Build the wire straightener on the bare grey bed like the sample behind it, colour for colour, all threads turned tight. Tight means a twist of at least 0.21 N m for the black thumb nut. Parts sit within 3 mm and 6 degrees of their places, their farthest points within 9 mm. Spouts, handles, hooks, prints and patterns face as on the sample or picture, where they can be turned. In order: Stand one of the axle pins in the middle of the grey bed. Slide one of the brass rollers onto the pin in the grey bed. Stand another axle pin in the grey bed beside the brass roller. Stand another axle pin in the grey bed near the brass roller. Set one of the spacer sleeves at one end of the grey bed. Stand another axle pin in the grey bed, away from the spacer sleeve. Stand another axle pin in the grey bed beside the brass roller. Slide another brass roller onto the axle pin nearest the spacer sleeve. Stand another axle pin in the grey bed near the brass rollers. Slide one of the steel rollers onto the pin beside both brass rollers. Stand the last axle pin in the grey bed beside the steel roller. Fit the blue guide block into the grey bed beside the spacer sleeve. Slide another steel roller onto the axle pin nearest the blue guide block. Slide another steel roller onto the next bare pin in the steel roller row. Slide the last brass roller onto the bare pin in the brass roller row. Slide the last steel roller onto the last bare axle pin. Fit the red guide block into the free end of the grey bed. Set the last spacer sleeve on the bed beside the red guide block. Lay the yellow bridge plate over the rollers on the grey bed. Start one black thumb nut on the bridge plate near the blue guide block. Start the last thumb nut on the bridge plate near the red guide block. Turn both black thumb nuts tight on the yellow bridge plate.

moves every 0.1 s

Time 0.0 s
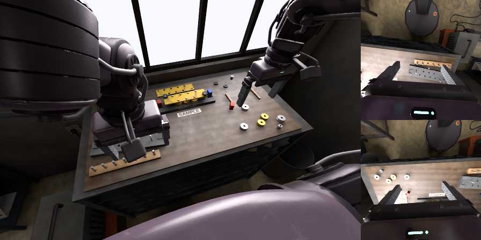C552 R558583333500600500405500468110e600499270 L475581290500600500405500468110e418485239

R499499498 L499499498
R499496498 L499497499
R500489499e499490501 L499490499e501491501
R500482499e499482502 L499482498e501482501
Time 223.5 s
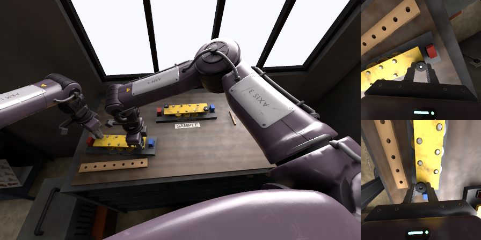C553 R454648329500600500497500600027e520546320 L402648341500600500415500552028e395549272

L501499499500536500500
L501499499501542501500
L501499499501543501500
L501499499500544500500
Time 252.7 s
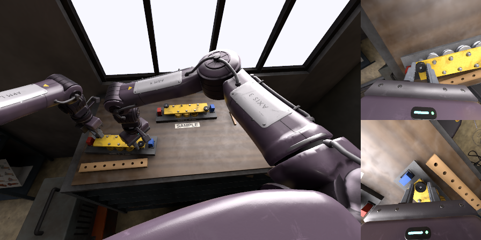C552 R454648329500600500445500416035e522552321 L402648341500600500593500462026e396546273

R501499499500447500500
R501499499500446500500e492485496
R502499499500447500500
R502499500500447500500
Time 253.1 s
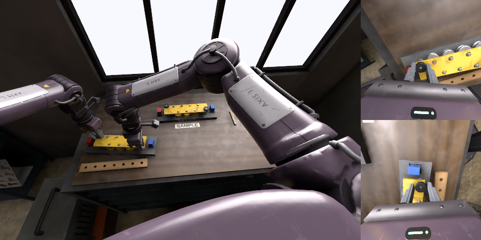C552 R454649328501600500524500403035e520546320 L402649341500600500593500462026e396546273

R501499499500446500500e492484494
R501499499500447500500
R501499499499447500500
R501499499499447500500e495493496
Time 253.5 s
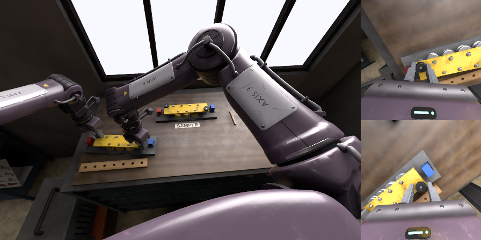C552 R454648329501600500588499452035e517538317 L402648341500600500593500462026e396546273

R501499499500447500500e497498498
R502500499500447500500e499503500
R502499500500447500500e499503500
R501499500500446501500e498500499
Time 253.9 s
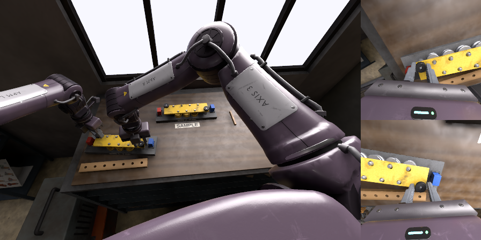C553 R454648329501600500595499531035e516538317 L402648341500600500593500462026e396546273

R501499499499446501500e498500499
R501499499500447500500e498504500
R502499500500447500500e499506501
R502500500500447500500e499502500
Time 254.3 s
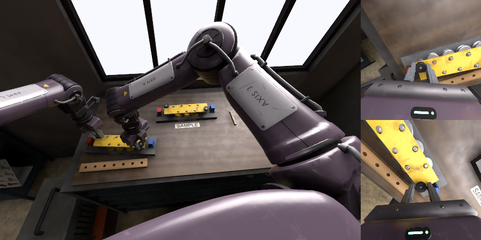C552 R454649329501600500542500591035e517538317 L402648341500600500593500462026e396546273

R501500499500447500500e498501499
R501499498500446500500e498501499
R501499499499446500500e498501499
R501499500499447500500e499503500
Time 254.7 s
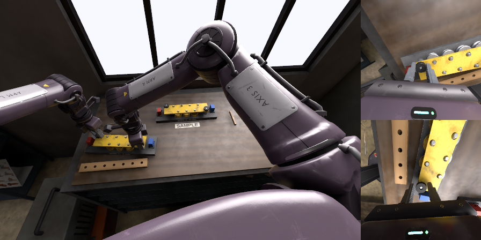C552 R454648329501600500462500592035e516537317 L402648341500600500593500462026e396546273

R501499500500447500500e499503500
R502499499500447500500e498500499
R501499499500447500500
R501500499500446500500
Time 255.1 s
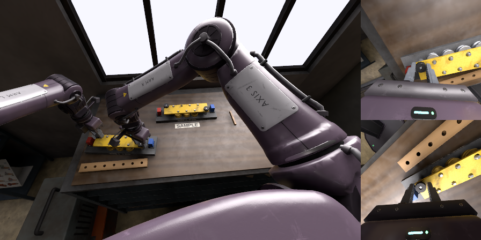C553 R454648329501600500406500535035e515536316 L402648341500600500593500462026e396546273

R501500499499458500500
R502499499499481500500
hold
hold
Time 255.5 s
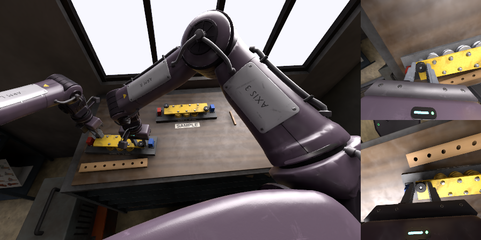C552 R454648329501600500400501508035e514533314 L402648341500600500593500462026e396546273

R501499499500501500465
hold
hold
hold
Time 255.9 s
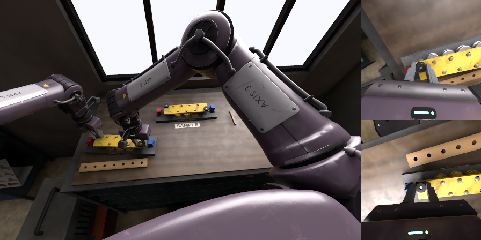C552 R454648329501600500400501508028e514533314 L402648341500600500593500462026e396546273

hold
hold
R501500499500512500500 L501499499500502500500
R501500499501534500500 L501499499500506500500
R501500499501549500500 L501499499500509500500
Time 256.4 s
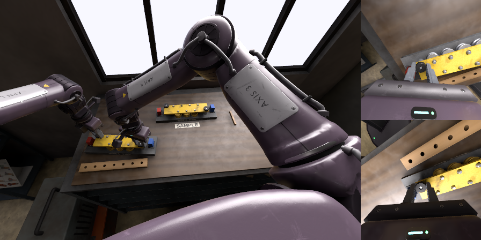C552 R454648329501600500409501541028e515535315 L402648341500600500590500457026e396546273

R501500499500553501500 L501499499500509500500
R501500499500553501500 L501498499500509500500
R501500499501553501500 L501498499500510500500e501505502
R501500499501553500500 L501498499500510500500
